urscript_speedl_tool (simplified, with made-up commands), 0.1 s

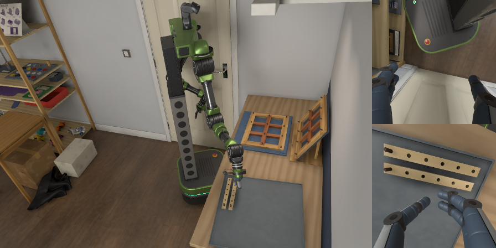R 140 1340 1110, 0 100 2, -3 -2 100, 13, tips 0 -15 145, 12 15 147, -12 14 146. L -40 1521 2087, 7 100 -2, -96 7 27, 126, tips 0 75 145, 12 -74 147, -12 -74 147. Base. Camera 2205, -8 60 80, 99 13 0

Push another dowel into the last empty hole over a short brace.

right: speedl(in_tool([0.123, -0.245, 0.016, 0.08, -0.03, 0.37]), a=5)
right: rq_move(228)
right: set_thumb([0.000, 0.000, 0.000])
right: set_index([0.000, 0.000, 0.000])
right: set_middle([0.000, 0.000, 0.000])
left: speedl(in_tool([0.000, 0.000, 0.000, 0.00, 0.00, 0.00]), a=5)
left: rq_move(0)
left: set_thumb([0.000, 0.000, 0.000])
left: set_index([0.000, 0.000, 0.000])
left: set_middle([0.000, 0.000, 0.000])
set_base([0.000, 0.000, 0.00])
